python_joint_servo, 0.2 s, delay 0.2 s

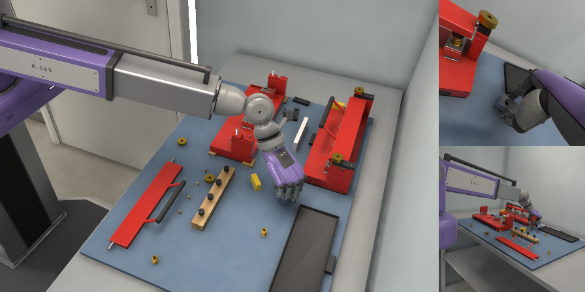R joints -18 79 204 -31 -55 56, 797 176 40, 0 0 -100, 91 -42 0, 7, tips 15 32 122, 15 70 123, 6 36 87, -8 31 78, -18 32 70. Torso joints 668. Base. Camera 941 -473 820, -33 64 -69, 89 46 0
arm.servo_j([-0.316, 1.385, 0.204, -0.532, -0.953, 0.970])
arm.gripper.move(0.007)
arm.move_thumb(0.015, 0.032, 0.122)
arm.move_index(0.015, 0.070, 0.123)
arm.move_middle(0.006, 0.036, 0.087)
arm.move_ring(-0.008, 0.031, 0.078)
arm.move_little(-0.018, 0.032, 0.070)
torso.move(0.668)
base.move(0.000, 0.000, 0.000)

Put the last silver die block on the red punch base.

arm.gripper.move(0.000)
arm.move_thumb(0.016, 0.049, 0.115)
arm.move_index(0.018, 0.048, 0.118)
arm.move_middle(0.006, 0.034, 0.083)
arm.move_ring(-0.008, 0.030, 0.074)
arm.move_little(-0.017, 0.031, 0.067)
